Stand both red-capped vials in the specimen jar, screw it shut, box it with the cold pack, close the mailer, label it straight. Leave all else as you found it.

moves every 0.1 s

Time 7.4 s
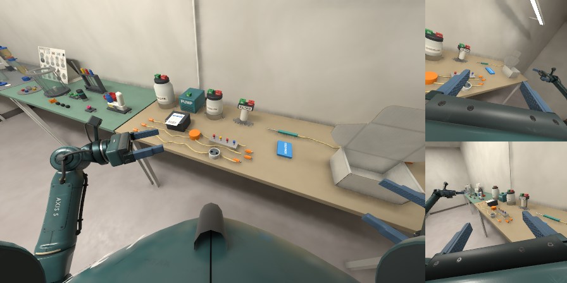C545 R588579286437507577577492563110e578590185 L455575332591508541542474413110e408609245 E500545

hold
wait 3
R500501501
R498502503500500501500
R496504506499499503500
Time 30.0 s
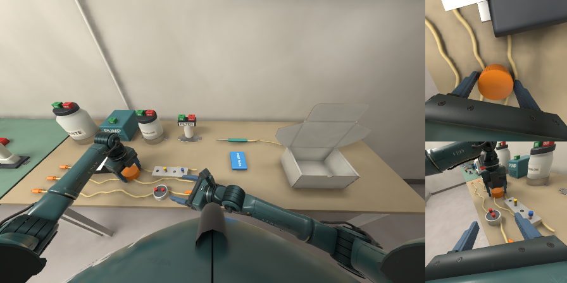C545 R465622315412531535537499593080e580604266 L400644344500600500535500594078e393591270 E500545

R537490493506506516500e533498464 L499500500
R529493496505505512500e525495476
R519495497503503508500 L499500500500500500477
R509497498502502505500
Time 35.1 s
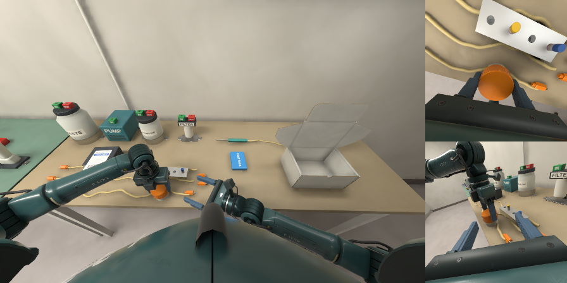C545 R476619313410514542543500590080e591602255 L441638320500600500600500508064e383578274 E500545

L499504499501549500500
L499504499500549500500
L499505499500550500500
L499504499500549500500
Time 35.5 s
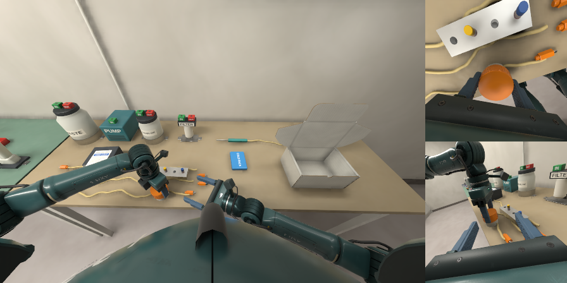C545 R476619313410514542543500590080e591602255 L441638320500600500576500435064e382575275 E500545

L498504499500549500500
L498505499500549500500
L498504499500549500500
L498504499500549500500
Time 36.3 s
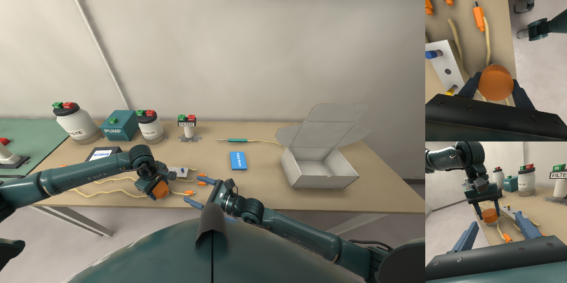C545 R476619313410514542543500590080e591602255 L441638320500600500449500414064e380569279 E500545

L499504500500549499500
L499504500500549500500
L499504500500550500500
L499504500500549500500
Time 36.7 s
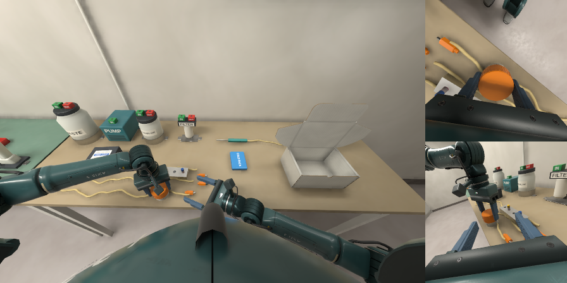C545 R476619313410514542543500590080e591602255 L441638320499600500405500468064e380566280 E500545

L499504500500549499500
L499504500500546500511
L500504500500531500500
L500503500499514500500
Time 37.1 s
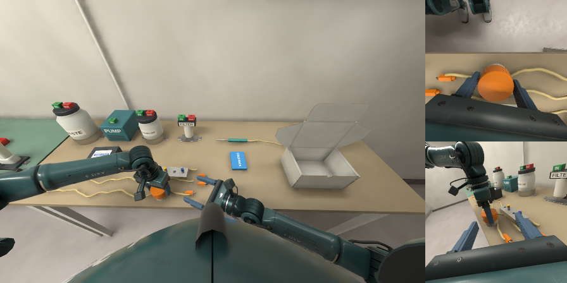C545 R476619313410514542543500590080e591602255 L440639320500600500404499527074e380564281 E500545

hold
L500497500500498500500
L500497501501482500500
L500498501500464500500
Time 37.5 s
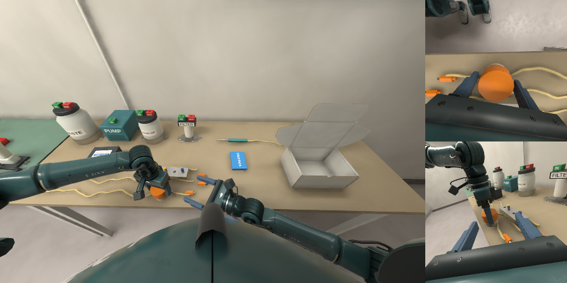C545 R476619313410514542543500590080e591602255 L441638320500600500402500520075e380564281 E500545

L500500500500455500500
L500500500500452500500
L500500500500452500500
L500500500500452500500
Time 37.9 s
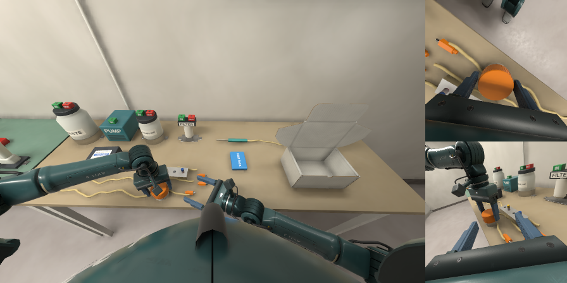C545 R476619313410514542543500590080e591602255 L441638320500600500411500455075e380567279 E500545

L500500500500452500500
L500500500500453499500
L500500499500453499500
L500500500500452500500
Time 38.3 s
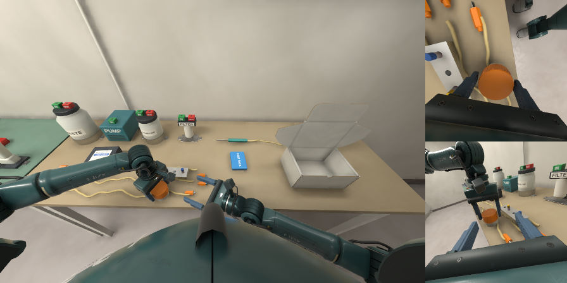C545 R476619313410514542543500590080e591602255 L440638320500600500460500408075e380570277 E500545

L500500500499452500500
L500501500500451500500
L500501500500452500500
L500500500500452500500
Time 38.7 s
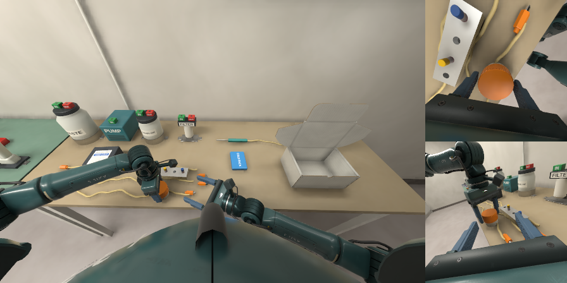C545 R476619313410514542543500590080e591602255 L441638320500600500529500404075e381573276 E500545

L500500501500452500500
L500500500499452500500
L500500500499452500500
L500500500500452500500
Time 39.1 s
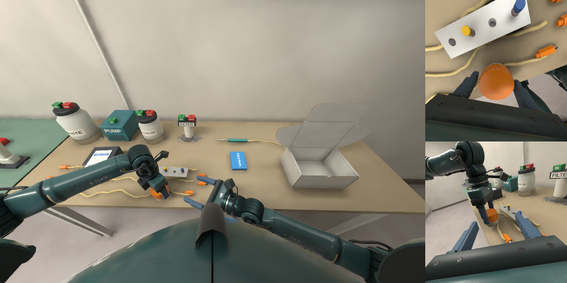C545 R476619313410514542543500590080e591602255 L441638320500600500584500445075e382576274 E500545

L500501500500452500500
L500500500500452500500
L500500500500453500500
L501500500500453500500
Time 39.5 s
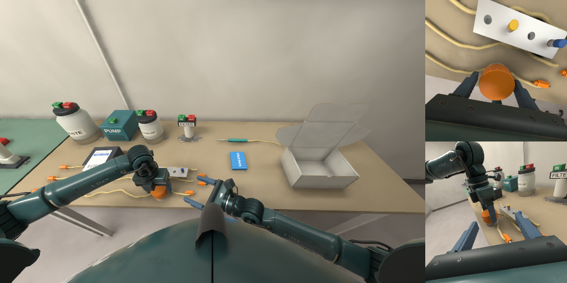C545 R476619313410514542543500590080e591602255 L440638320500600500599500511075e383580272 E500545

L500500500500451500500
L500500500499452500500
L500500500499452500500
L500500500500453500500
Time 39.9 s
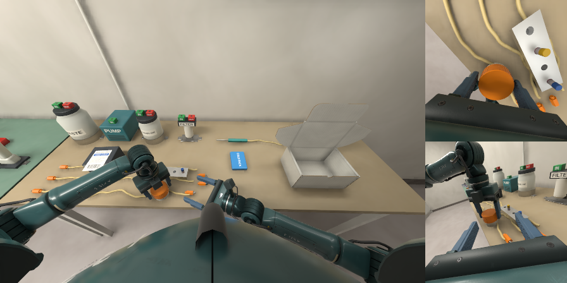C545 R476619313410514542543500590080e591602255 L441638320500600500569500572075e386584269 E500545

L500500500500452500500
L500501500500452500500
L500501500499452500500
L500500500499455500480
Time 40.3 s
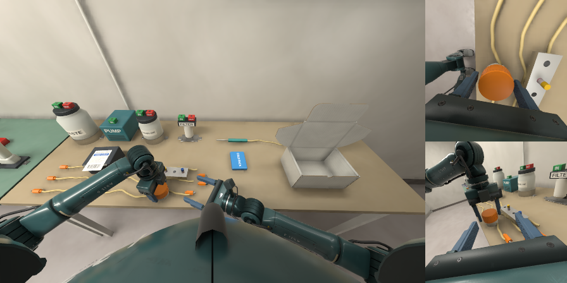C545 R476619313410514542543500590080e591602255 L441638320500600500507500600075e388589266 E500545

L500500500500471500500
hold
L500500500500498500500
L500502501
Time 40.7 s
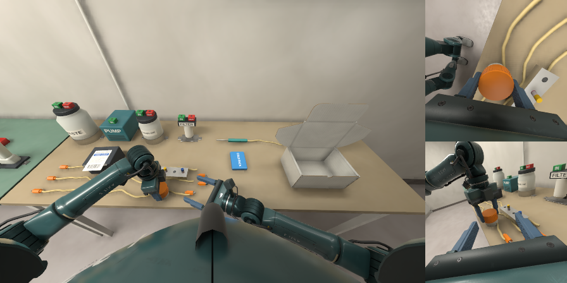C545 R476619313410514542543500590080e591602255 L441638320500600500481500598063e390591265 E500545

L500503501
L500503500
L500504500
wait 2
L500504500500511500500
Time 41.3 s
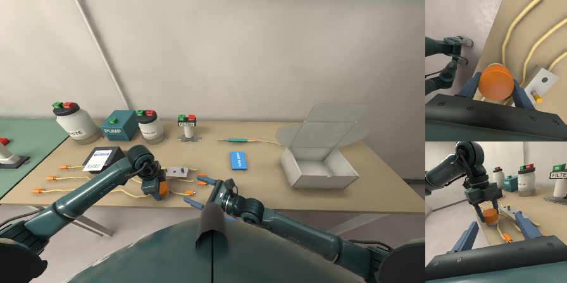C545 R476619313410514542543500590080e591602255 L441638320500600500481500598063e390591266 E500545

L500504500500529500500
L500504500500543500500
L500504500501549500500
L500504500501550500500
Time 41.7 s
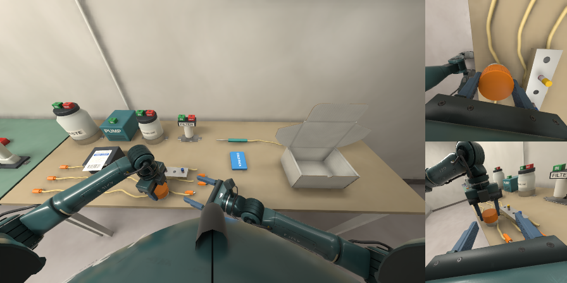C545 R476619313410514542543500590080e591602255 L441638320500600500532500595063e387587268 E500545

L500504500501549500500
L500504500501549500500
L500504499501549500500
L500504499501549500500
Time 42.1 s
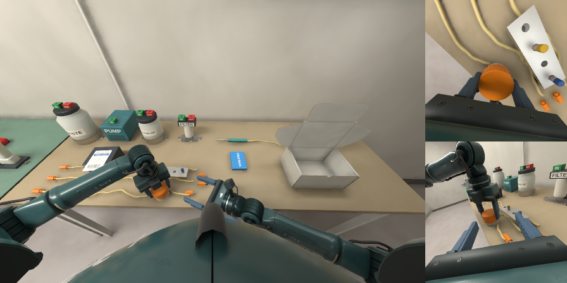C545 R476619313410514542543500590080e591602255 L441638320500600500585500552063e385583271 E500545

L499504499500550500500
L499504499500549500500
L499504499500549500500
L499504499501549500500
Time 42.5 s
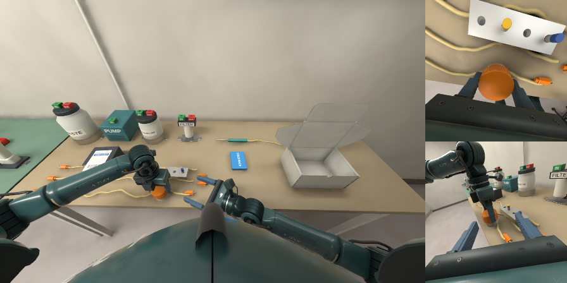C545 R476619313410514542543500590080e591602255 L441638320500600500599500486063e383579273 E500545

L499505499501550500500
L499505499500549500500
L499504500500548500500
L499504499500549500500
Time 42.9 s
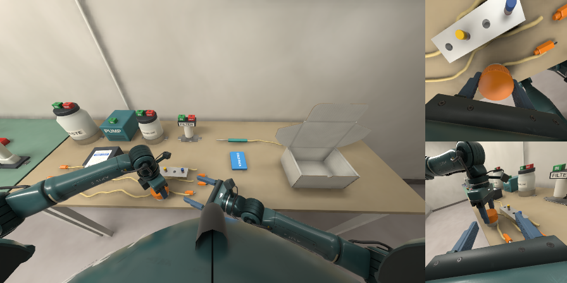C545 R476619313410514542543500590080e591602255 L441639320500600500566500425063e382575275 E500545

L499505499500549499500
L499505499500550499500
L499505499500550500500
L499505499500549500500
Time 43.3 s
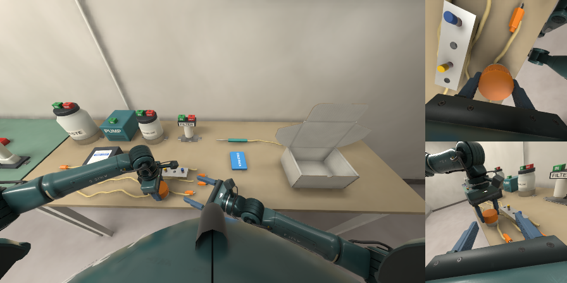C545 R476619313410514542543500590080e591602255 L441639320500600500512500401063e381572277 E500545

L499504499500549500500
L499504500500549499500
L499504500500549499500
L499504500500549500500
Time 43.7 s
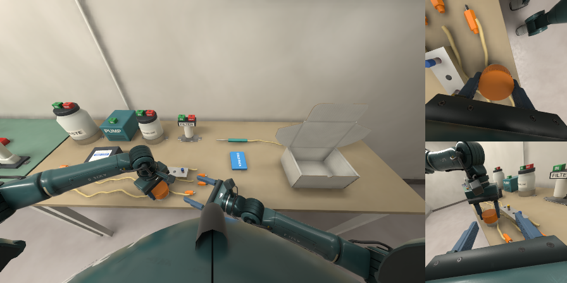C545 R476619313410514542543500590080e591602255 L441639320500600500445500416063e381569278 E500545

L499505499500549500500
L499504499499549500500
L499504499499550500500
L499504499500549500500
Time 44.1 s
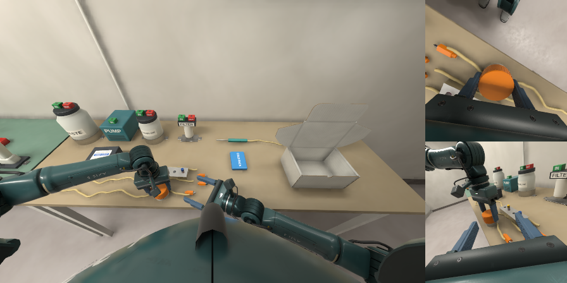C545 R476619313410514542543500590080e591602255 L441639320500600500404500471063e380566280 E500545

L499504499500549500512
L499504499499537500500
L499502500499518500500
L500499500500505500500
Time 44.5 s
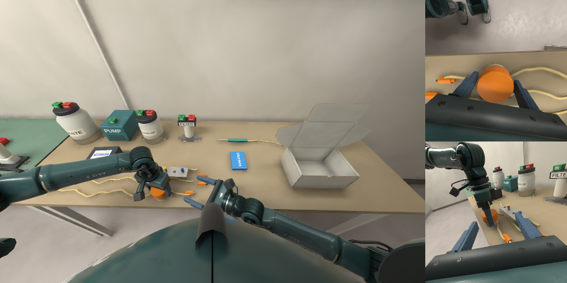C545 R476619313410514542543500590080e591602254 L441640320500600500404500529075e380565281 E500545

L500499500
L500499500500488500500
L500499500500469500500
L500500500500457500500
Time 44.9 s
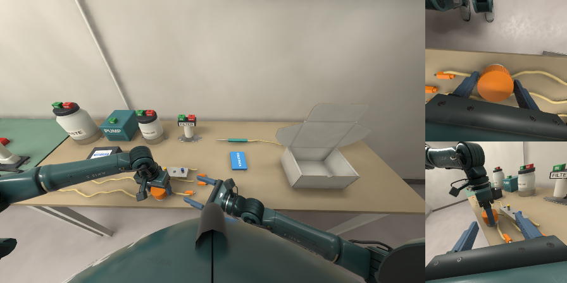C545 R476619313410514542543500590080e591602255 L441639320500600500401500510075e380565280 E500545

L500500500500452500500
L500500500500451500500
L500500500500451500500
L500500500500452500500
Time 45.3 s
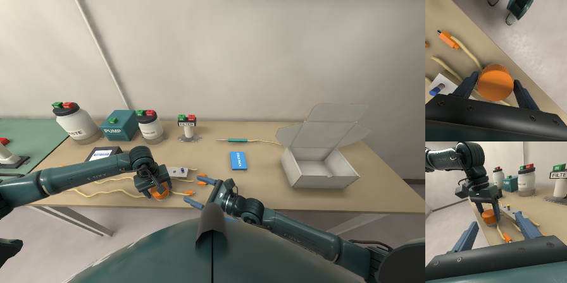C545 R476619313410514542543500590080e591602255 L441639320500600500417500444075e380568279 E500545

L500500500500452499500
L500500500500452499500
L500501500499452500500
L500500500499452500500
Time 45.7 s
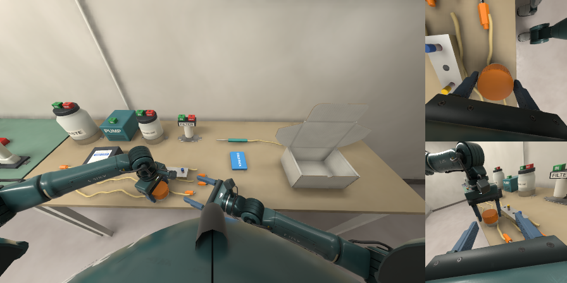C545 R476619313410514542543500590080e591602255 L441639320500600500472500404075e381571277 E500545

L500500500500452500500
L500500500500451500500
L501500500500452500500
L500500500500452500500
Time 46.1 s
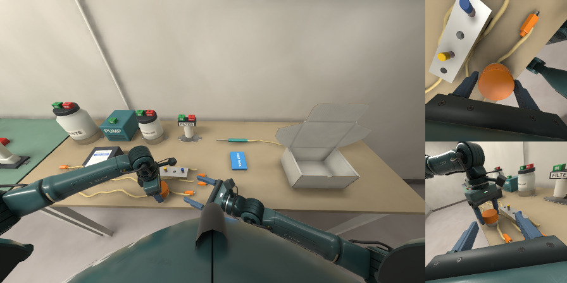C545 R476619313410514542543500590080e591602255 L441639320500600500533500406075e382575275 E500545

L500500500500452500500
L500500500500452500500
L500500500499453500500
L500500500499453500480
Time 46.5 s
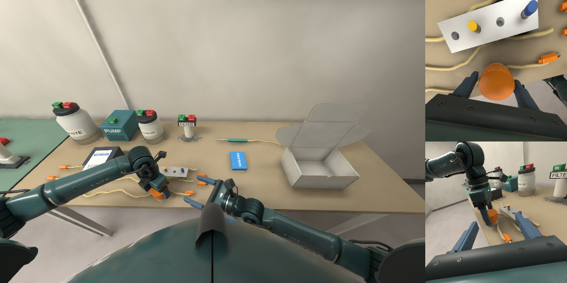C545 R476619313410514542543500590080e591602255 L441639320500600500590500456075e383578273 E500545

L500501500500466500500
L500501500500485500500
hold
hold
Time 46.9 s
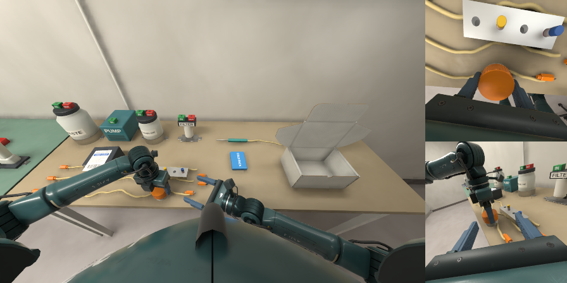C545 R476619313410514542543500590080e591602255 L441639320500600500599500485064e383580272 E500545

L500502501
L500503500
L500504500
hold
L500504500500500500500
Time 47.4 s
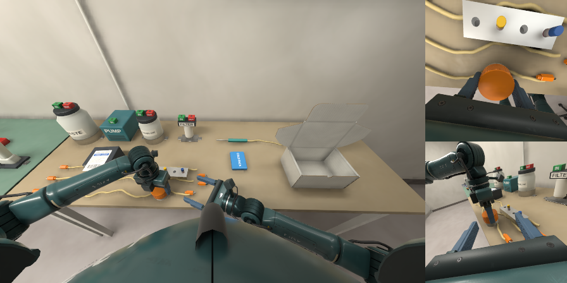C545 R476619313410514542543500590080e591602255 L440639320500600500599500485064e383580272 E500545

hold
L500504500500514500500
L500504500500533500500
L500504500500545500500
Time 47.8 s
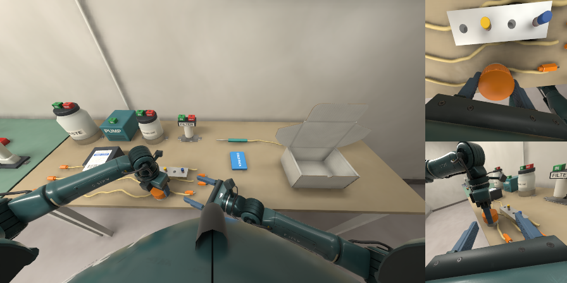C545 R476619313410514542543500590080e591602255 L440639320500600500590500457064e383579273 E500545

L500505500500549500500
L500504500501550500500
L500504499501549500500
L500505499500549500500
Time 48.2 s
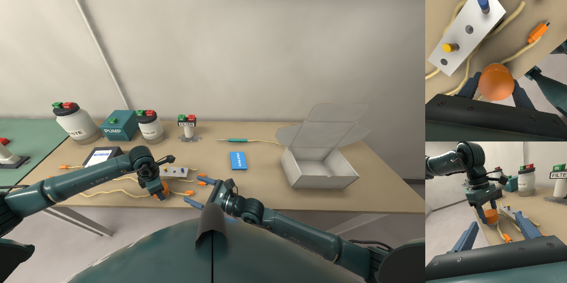C545 R476619313410514542543500590080e591602255 L441639320500600500549500413064e382575275 E500545

L500505499500550500500
L500504499500550500500
L499504499501549500500
L499505499500549500500
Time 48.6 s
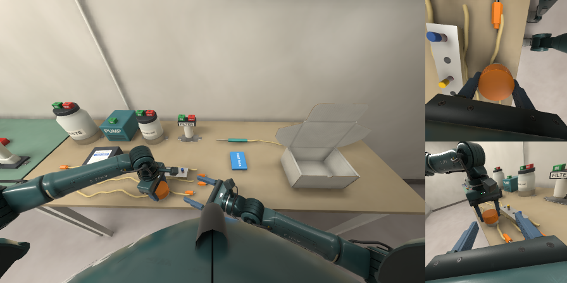C545 R476619313410514542543500590080e591602255 L441639320500600500481500402064e381572277 E500545

L499505499500549500500
L499504499500550500500
L499504498500549500500
L499504498500550500500
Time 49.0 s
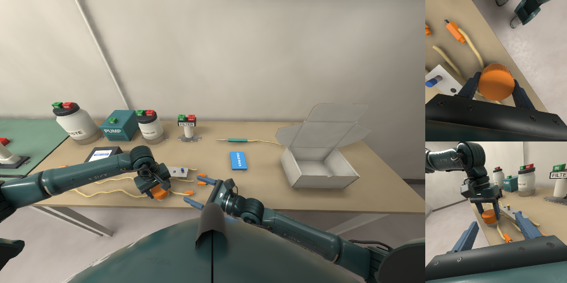C545 R476619313410514542543500590080e591602255 L441639320500600500422500437064e381569279 E500545

L499504499500549500500
L499504499500550500500
L498504500500545500500
L499504500500529499500
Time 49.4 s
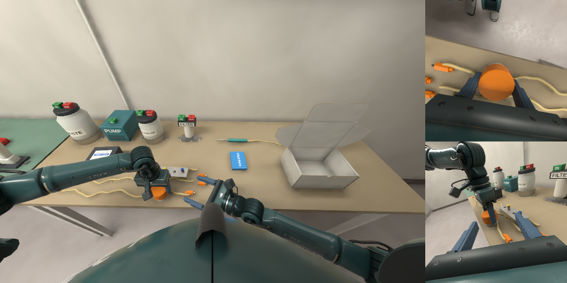C545 R476619313410514542543500590080e591602255 L441640320499600500400499506064e381566280 E500545

hold
L500504500
hold
R503500500 L500502500
R513501501 L502492500500500499500
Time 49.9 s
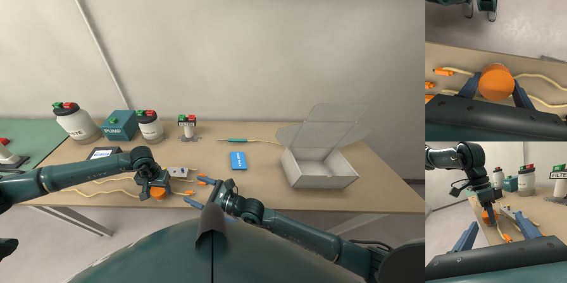C545 R477619313410514542543500590080e592602255 L441640320499600500400499509064e380566280 E500545

R526501501 L508481500500496499500
R538500501 L523474500500487500500
R543500501 L537475500500479500500
R537500502 L546478500500474500500
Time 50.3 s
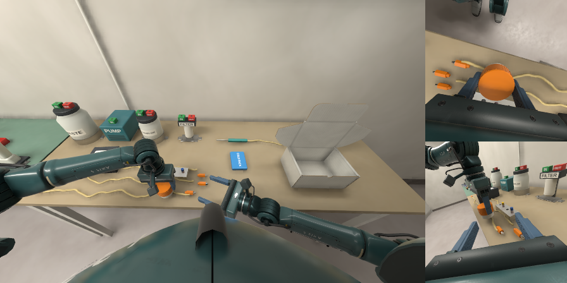C545 R490619313411514542543500590080e604591257 L449631320500600500400500493064e384566285 E500545

R526500501 L549480500500472500500
R512500500 L550481499500472500500
L550481500500472500500
L548482500500472499500
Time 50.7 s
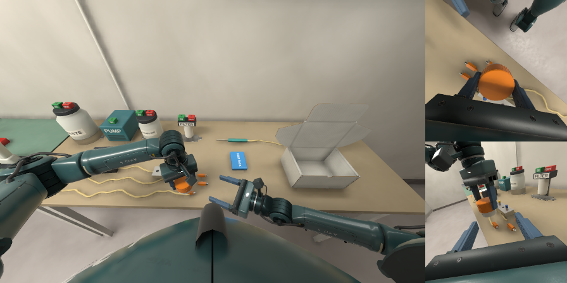C545 R498619313411514542543500590080e610585259 L470622320500600500411500454064e400570296 E500545

L543484500500475499500
R500500500 L532488500501481500500
L522491500501487500500
L511495500
